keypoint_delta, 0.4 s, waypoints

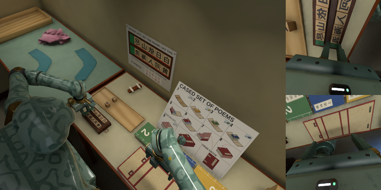R 69 780 289, -1 100 -1, 68 0 -73, 110. L -324 952 665, 0 100 0, -72 0 -69, 22. Base. Camera 994, 1 77 64, 100 -1 0

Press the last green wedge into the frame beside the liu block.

R500500500 L501500501488500488509501509 B500500500
